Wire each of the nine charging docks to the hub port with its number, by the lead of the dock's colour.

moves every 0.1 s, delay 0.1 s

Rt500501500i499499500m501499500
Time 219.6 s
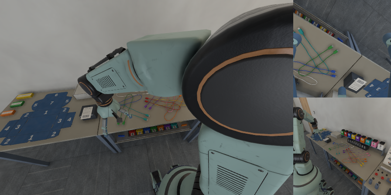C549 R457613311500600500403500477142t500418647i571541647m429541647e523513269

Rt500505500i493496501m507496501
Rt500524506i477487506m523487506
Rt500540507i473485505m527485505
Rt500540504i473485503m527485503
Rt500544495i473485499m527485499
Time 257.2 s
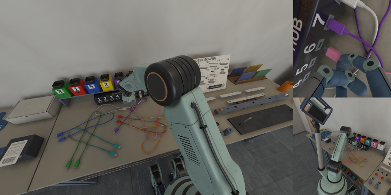C549 R466647372496594535517535408011t500528602i506501644m493502644e513537296

R499500506499502502500
R499501506
R499500505
R499499504
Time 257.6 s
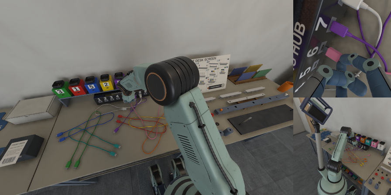C549 R466647374495594534515534407011t500528602i506501644m493502644e513538297

R499499504
R499500505
R499500506
R498499507
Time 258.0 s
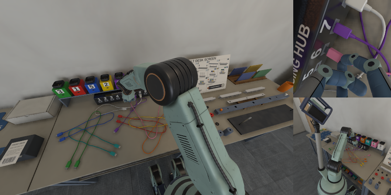C549 R466647375495594534515534407013t500528602i506504645m493505645e513539298

R498499507
R498499508
R498499509i488493492
R498499509m509492494
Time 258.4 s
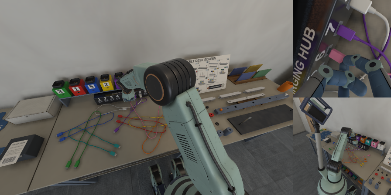C549 R465647377495594533515534407017t500528602i506508646m493509645e513540299

R498499510i489490492
R497499511m508489494
R497499511i489487492
hold
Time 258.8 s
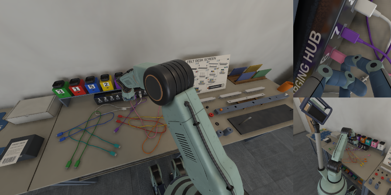C549 R465646379495594533515533407020t500528602i506510646m493511645e512541300

hold
R498501507
hold
R498501506
R499502501
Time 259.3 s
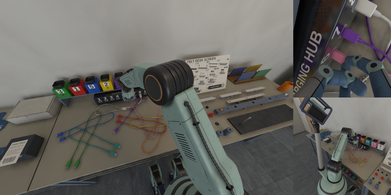C548 R465646379495594533515533407020t500528602i506511646m493512646e512542300

R501502496
R501502496
Ri490493493m509494495
Rm509496495
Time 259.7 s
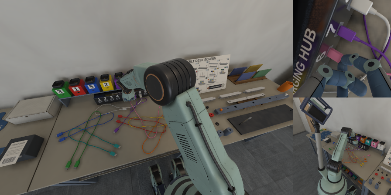C549 R465647377495594534515534407013t500528602i505503645m493505645e513540299

Ri489496494
Ri506504501m494504500
Ri512507500m489506499
Ri511506499m489506498
Ri511505501m492504501
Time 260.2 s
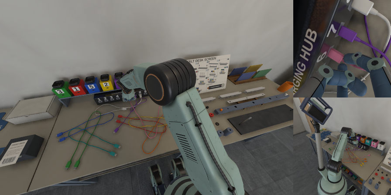C549 R465647377495594534515534407023t500528602i512508645m487508644e513540298

Ri503501502m499501503
Ri499499502m502499503
Rm503498502
hold
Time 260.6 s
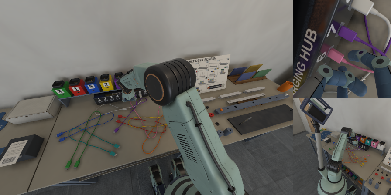C549 R465647377495594534515534407029t500528602i517510646m483510646e513540299

hold
hold
R502487491
R505474480
R508471468
